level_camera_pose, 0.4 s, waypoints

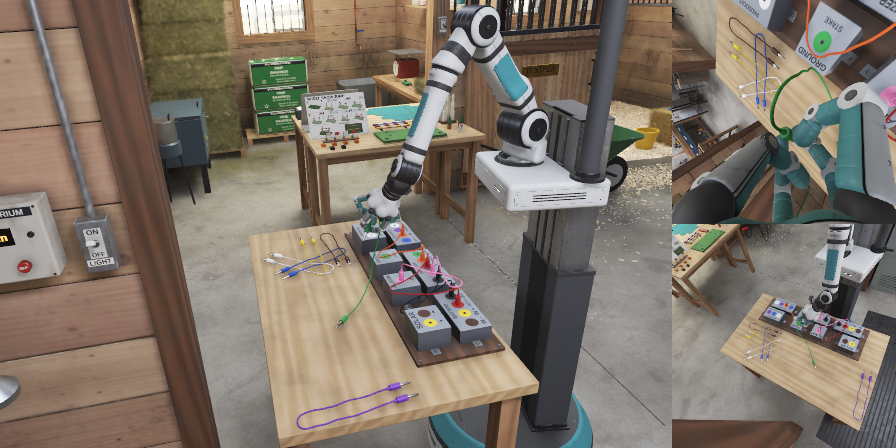R 71 658 1410, -40 82 42, -25 34 -91, 26, tips 0 28 100, 26 -8 108, 12 12 147, -12 12 147, -26 -8 108. Base. Camera 891, -2 42 91, 100 5 0
R518665602460582542475534409026t500500500i500500500m500500500r500500500l500500500 B500500500

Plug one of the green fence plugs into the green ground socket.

R529666621490569572473568431011m486496494r513497495
